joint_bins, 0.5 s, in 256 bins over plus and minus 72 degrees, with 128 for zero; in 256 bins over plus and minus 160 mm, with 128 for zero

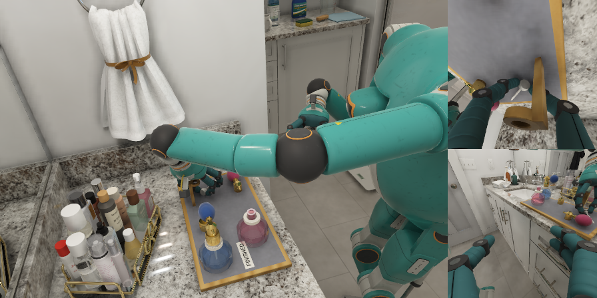R joints 11 6 -12 138 -116 84 -127, 296 30 76, 16 94 -30, 99 -16 1, 91, tips 0 -55 145, 12 54 147, -12 54 147. L joints 90 48 -78 55 -60 81 22, 578 175 33, -14 -40 -90, 99 -4 -14, 26, tips 0 19 147, 12 -12 148, -12 -37 147. Torso joints 475. Base. Camera 352 873 633, 18 -81 -55, -98 -15 -10

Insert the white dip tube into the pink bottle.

128 128 128 128 128 128 128 185 128 128 128 128 128 128 128 128 128 128 140 134 146 125 120 115 48 128 127 129 128 129 127 128 128 128 128 128 128 128
